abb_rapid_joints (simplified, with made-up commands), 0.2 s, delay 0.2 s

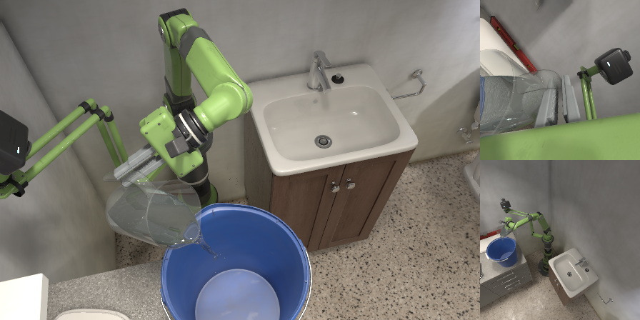R joints 32 13 75 146 -107 60, 204 -389 1341, -47 -80 -36, -57 -4 82, 9. Camera 587 -599 1906, -33 50 -80, 85 53 -1
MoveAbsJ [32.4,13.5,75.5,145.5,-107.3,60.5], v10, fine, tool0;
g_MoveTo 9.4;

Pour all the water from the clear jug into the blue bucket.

MoveAbsJ [29.5,18.9,69.7,141.9,-112.3,55.5], v150, fine, tool0;
g_MoveTo 0.0;
